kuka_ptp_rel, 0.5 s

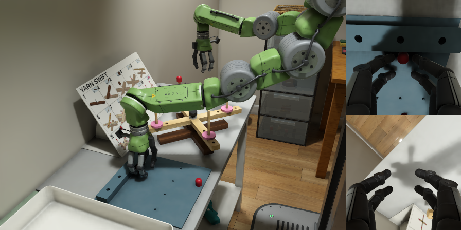R joints 16 6 61 33 43 -123 -109, 557 -332 145, 0 0 -100, -72 70 0, 45, tips 19 -30 147, 18 30 147, -18 30 146, -18 -30 146. L joints 14 18 35 30 31 -100 104, 572 322 26, 0 0 -100, -5 -100 0, 32, tips 19 24 147, 18 -24 147, -18 -23 146, -18 24 146. Torso joints 778. Base. Camera 143 1050 703, 34 -80 -49, -93 -36 -5

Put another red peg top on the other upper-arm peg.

R: GRIP(44.8)
L: PTP_REL {A1 -0.04, A2 0.18, A3 -0.32, A4 -0.13, A5 -0.16, A6 0.35, A7 -0.11}
L: GRIP(19.3)
L: SET_thumb({thumb_x 0.0, thumb_y -9.3, thumb_z 0.0})
L: SET_index({index_x 0.0, index_y 8.3, index_z 0.0})
L: SET_middle({middle_x 0.0, middle_y 8.1, middle_z 0.2})
L: SET_ring({ring_x 0.0, ring_y -8.2, ring_z 0.0})
